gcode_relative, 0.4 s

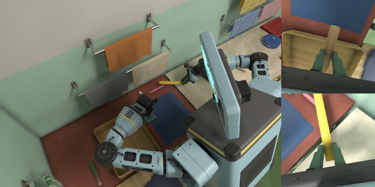R 503 -239 59, 32 40 -86, 77 -64 -1, 23. L 387 198 163, -1 0 -100, -100 9 1, 21. Base. Camera -16 511 1220, 45 -32 -83, -61 -79 -3

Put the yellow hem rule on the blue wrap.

T1 G91 G1 X0.0 Y0.0 Z0.0 A0.0 B0.0 C0.0 S13.6
T2 G91 G1 X19.3 Y-72.5 Z-28.8 A-0.1 B-0.1 C0.5 S10.0
